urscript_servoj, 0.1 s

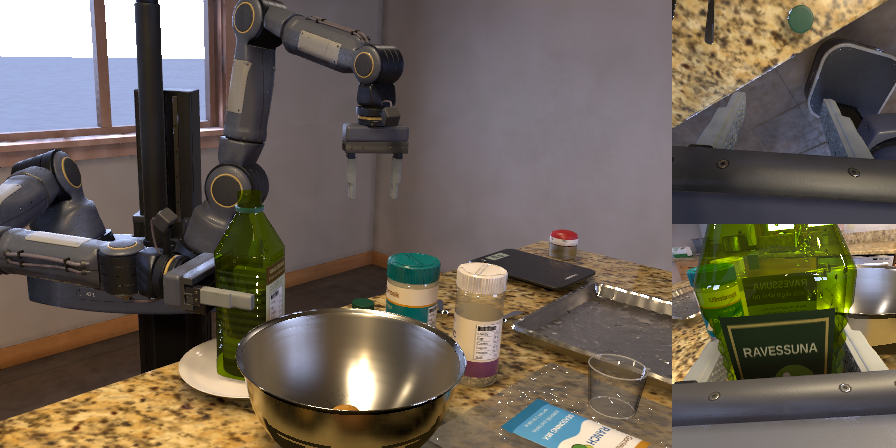R joints 0 96 72 71 -4 0 88, 563 319 133, 31 95 0, 95 -31 -1, 80. L joints 77 -12 28 99 -8 77 140, 247 481 210, 0 0 -100, 16 -99 0, 66. Torso joints 535. Camera 1427 439 458, -97 -2 -25, -3 100 3
servoj([0.0084, 1.6828, 1.2563, 1.2305, -0.0742, -0.0024, 1.5348]) # right
rq_move(68) # right
servoj([1.3509, -0.2113, 0.4813, 1.7231, -0.1317, 1.3360, 2.4509]) # left
rq_move(103) # left
set_torso([0.535])

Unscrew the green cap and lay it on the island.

servoj([0.0145, 1.6998, 1.2632, 1.2305, -0.0848, -0.0007, 1.5220]) # right
rq_move(91) # right
servoj([1.3508, -0.2118, 0.4812, 1.7241, -0.1317, 1.3353, 2.4509]) # left
